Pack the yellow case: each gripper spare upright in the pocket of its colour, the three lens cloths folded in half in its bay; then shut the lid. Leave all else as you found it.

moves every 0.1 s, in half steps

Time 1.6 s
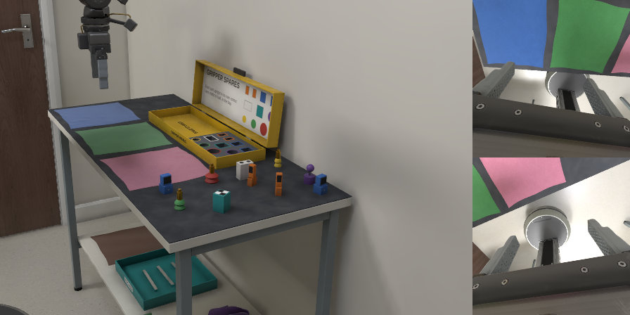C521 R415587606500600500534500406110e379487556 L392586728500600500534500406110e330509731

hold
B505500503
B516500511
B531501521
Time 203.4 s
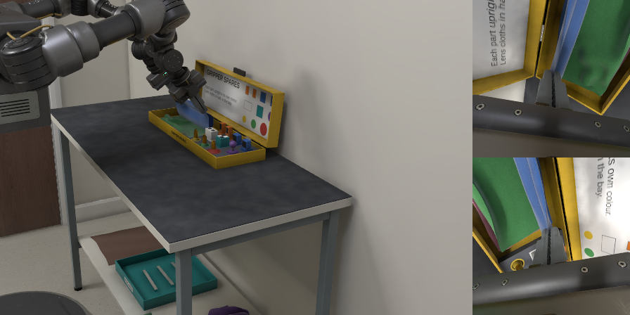C521 R477634703550582527572443539002e455544634 L454634745550582528428557461002e372550753

R475522486507500488500 L475522486507500488500
R475522488505500488500 L477520487507500488500
R477520487505500488500 L477520487505500488500
R479520489505500490500 L477520489505500490500
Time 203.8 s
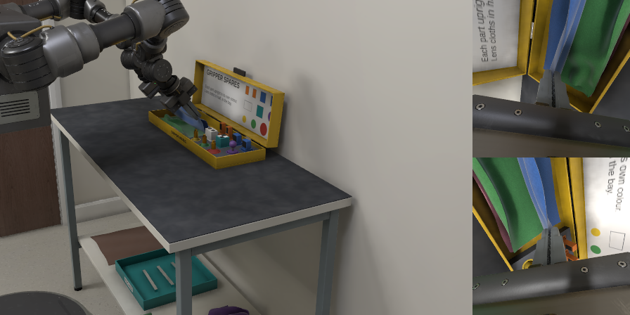C521 R472638700556577531567436537002e454547636 L449639742556577531433564463002e370553755

R479518489504500492500 L479518491504500492500
R481518489504500492500 L481516489504500494500
R481516489504500494500 L481516489504500494500e500506500
R483514489502500494500 L481516489504500494500
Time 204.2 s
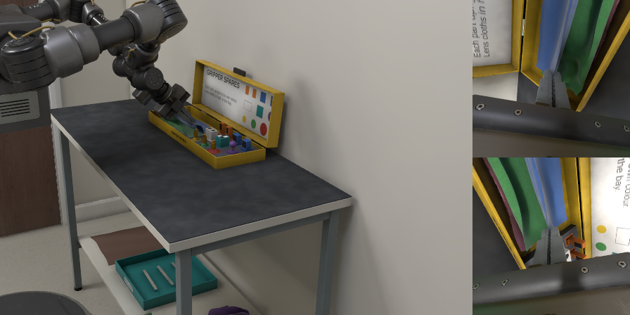C521 R468642698560573533564431535002e453550639 L445642740560573533436568465002e369556756

R485512491 L487512491502500494500
R488510493500500496500 L490510495
L494506498
hold
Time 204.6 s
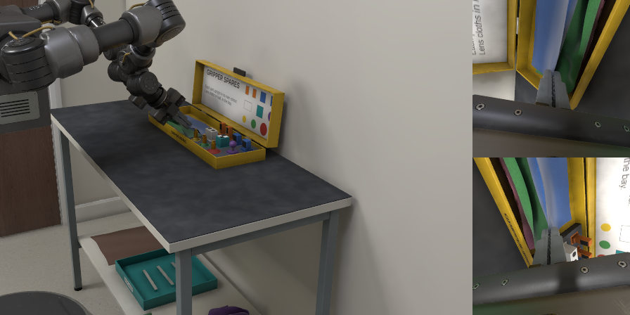C521 R465644697562571534562430535002e451551641 L443644739562571534438570466002e369558757

hold
hold
hold
R500500500502500500516 L500498500500500500516
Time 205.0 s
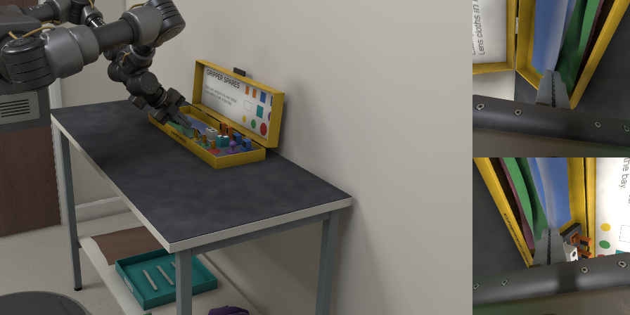C521 R466644697562571534562429534002e451551641 L443644739562571534438570466002e369558757

hold
hold
hold
L500500500
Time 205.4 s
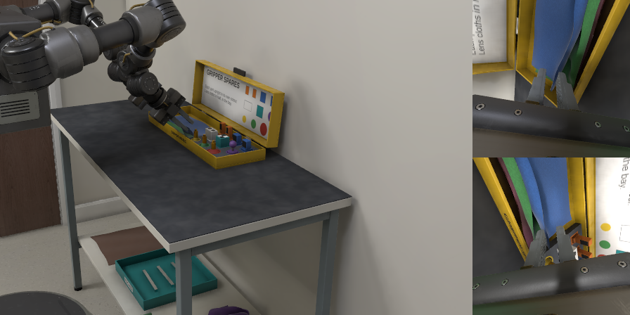C521 R466644696562571534562429534018e451551640 L443644739562571534438570466018e369557757

hold
hold
hold
R496496498 L496496498
R494490498e490486507 L492492496
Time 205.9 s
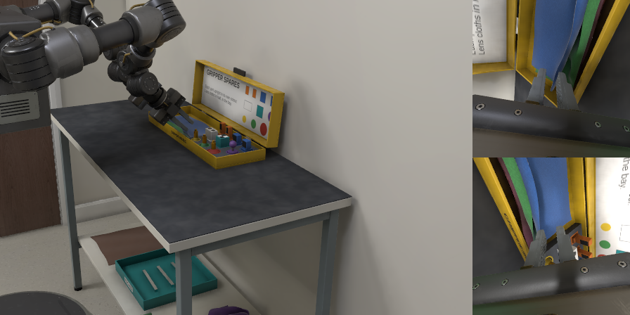C521 R465644696562571534562429534018e451551641 L442644738561571534438570466018e369557757

R488482495e488480507 L488484493
R483476491 L483476491502500498500
R477472489498502500500 L479470489
R475468486498502500506 L475468484500502500506
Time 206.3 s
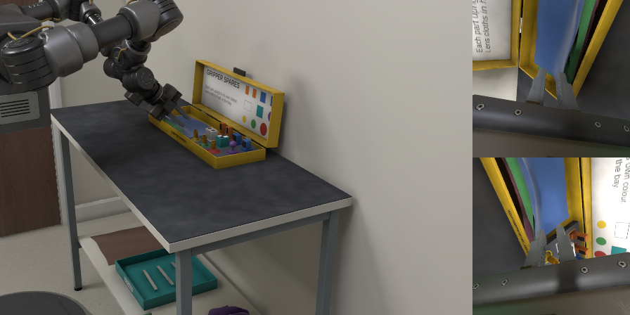C521 R462640695562571534562429534018e449547641 L439640737562570535438571467018e368554756

R471464486 L473464484
R471460484500500500507e476456507 L471462484500500500507
R471460484e469452508 L471460484
R473462484e465450508 L473462484
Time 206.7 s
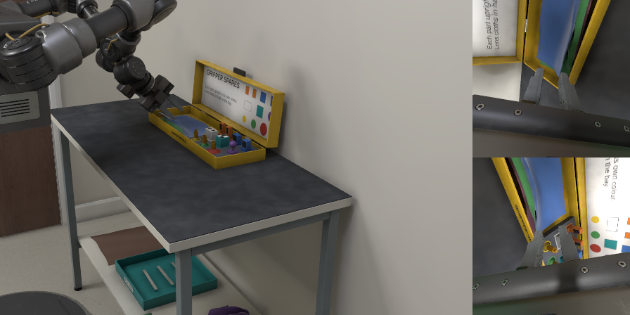C521 R456632692562571533562429534025e445538643 L434632734562570534438571467025e367547755

R479472489e470456506 L479470489
R486482493e474468506 L486482493
R494490498 L494492498
R498498498500500500500
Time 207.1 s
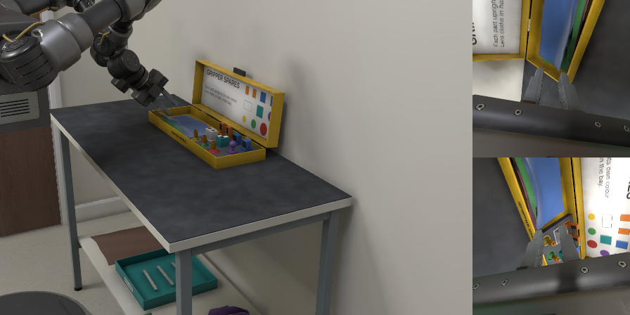C521 R453628690562571533562429534025e440532644 L430628732562570534438571467025e367542754

hold
hold
hold
R502496502498498498506 L498500500500500500503
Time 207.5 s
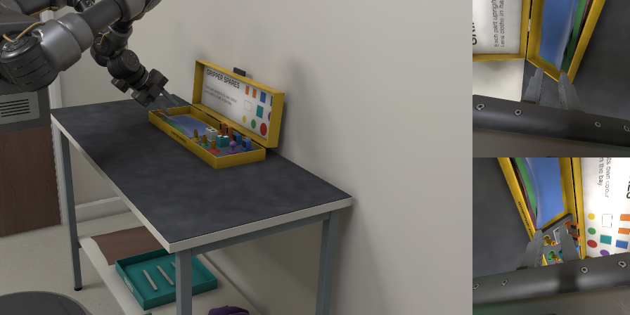C521 R453628690562571533562429534025e440532644 L430628732562570534438571467025e367542754

R506492504494494496511 L498500500500500500506
R512486505488486493500 L496498500500500502500
R518480507483482491512 L494496500498500502507
R522476507481478489500 L492496500498500502500
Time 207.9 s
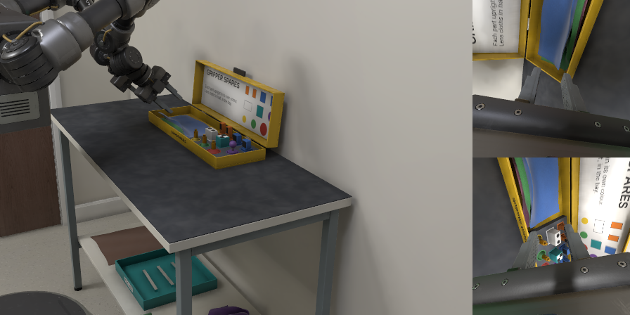C521 R456625691563570533554430546042e440530642 L429628732562571534437570466034e367542754

R521474509479476487505 L490496501498500504503
R521474509477474487500 L488494501498500504500
R521474509477476487506 L486494501498500504503
R523474509479476487500 L484494501498500506500
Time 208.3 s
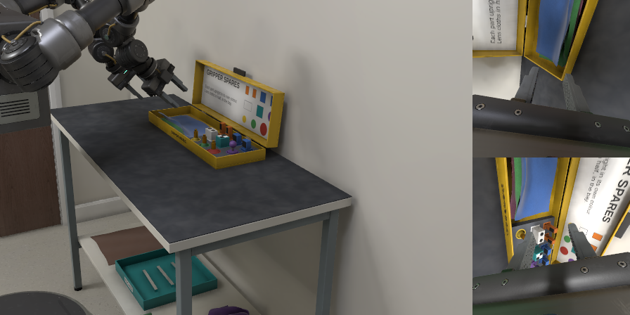C521 R460619693564570533538434565053e441526639 L427627732560573532435568465040e365540755

R523474509479476487505 L484492501498500506503
R523476509479476487500e497478488 L482490501496500506500
R523474509479476487506 L480490501496500508503
R521472509477474487500 L478490503496500508500
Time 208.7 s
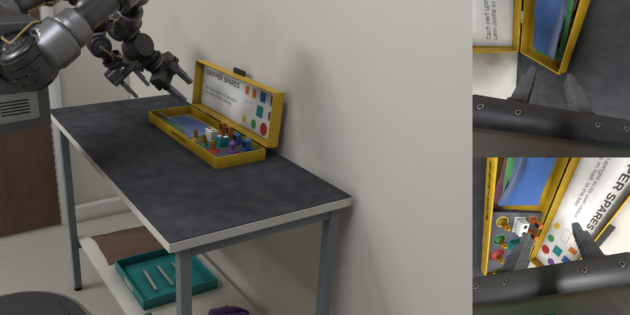C521 R465614695564569533520443580064e441522636 L423625732556577530432564463046e361538757

R521474509477476489505 L480490503496500508503
R523474509479476487500 L480490503496500508500
R523474509479476487506e507492484 L480490501496500508503
R521476509479474487500 L478490501496500508500e482480501
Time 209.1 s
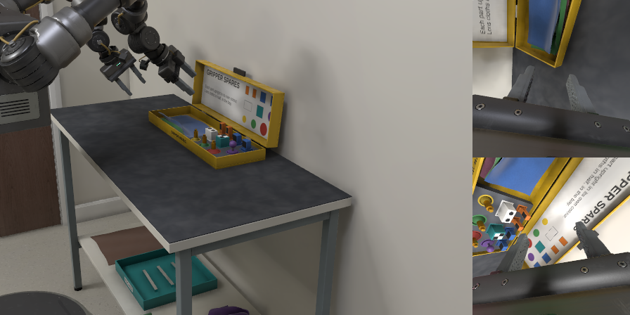C521 R470609697565568533500456590075e441520634 L419623733552581528429559461052e357535759

R521476509479476487506 L480490501496500508503
R521474509479476487500e509496487 L480490503496500508500
R521472509477476487505e517502483 L478490503496500508503
R523474509477474487500 L480490503498500508500
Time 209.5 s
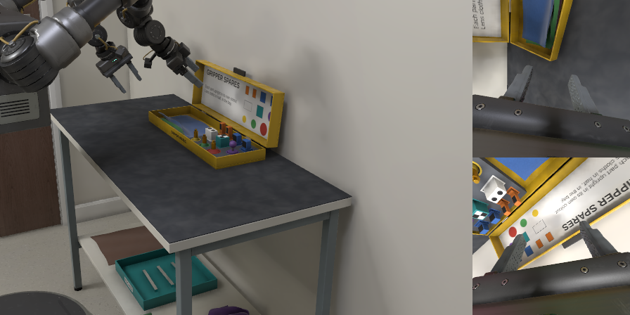C521 R474604699565568534481472594086e443519631 L415621733547584525426554460058e353532760

R523476509477474487506 L480490501498500508500
R523474509479476487500 L478490501496500508500
R521474511479476487500 L478488501496500506500
R523474513479476489500e505496490 L480490503496500506500
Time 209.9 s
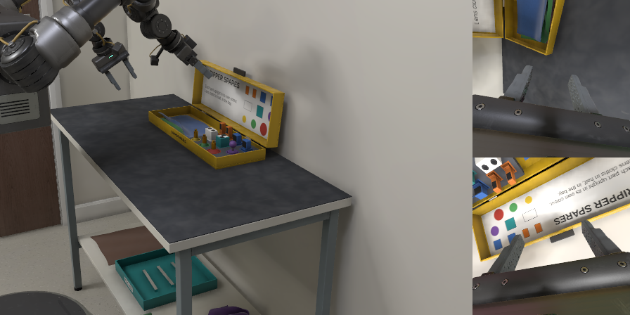C521 R479599701565567535463489592092e443517629 L410619734543587523423549459058e349530761

R527478514481478489500e515508489 L482492503496500508503
R537484516487484491500e516514493 L486492501
R547492521490490493503 L488492501498500506500
R552496527 L488494501
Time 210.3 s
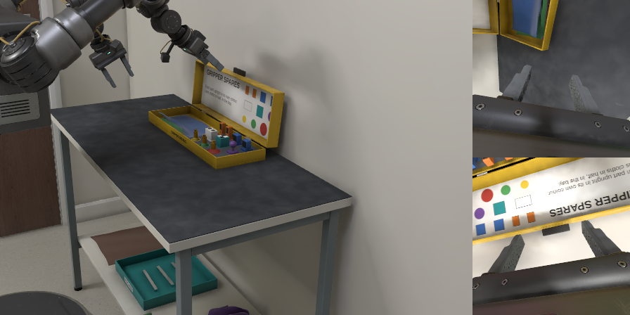C521 R487596705566567535453500588095e445519628 L407617734540589521421545458061e346528762

R556500532e524538507 L488496501498500504500
R558502532500498500500e526542508 L490496501498500504500
R556502528 L494496500
R543500521 L496498500
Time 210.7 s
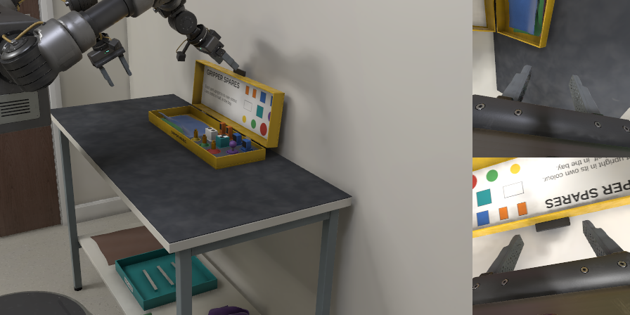C521 R499596711565567535452500588095e449526630 L406616734538590520421543457061e344527762

R527498514e506520506 L496498500500500502500
Re506514502
R504500502
hold
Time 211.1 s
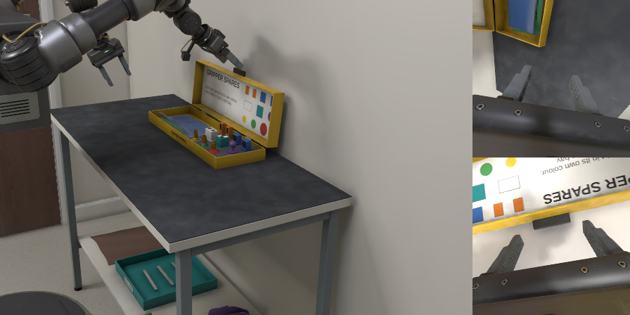C521 R501596713565567535452500588095e450529631 L405616734537591520420542457061e344527762

hold
hold
L504502498500504500503
L508504497502510502507
